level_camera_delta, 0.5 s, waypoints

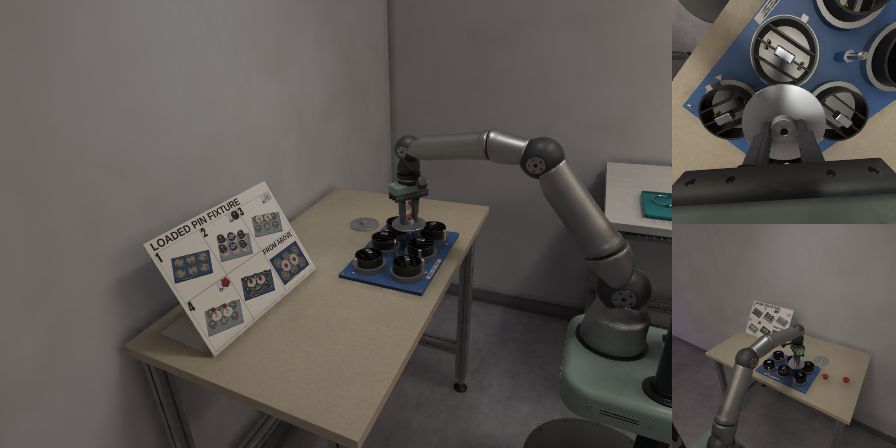R 177 600 1259, 0 100 0, -93 0 -38, 29. Base. Camera 699, -3 43 90, 100 8 0

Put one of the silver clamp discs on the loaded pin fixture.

R500512500500500500471
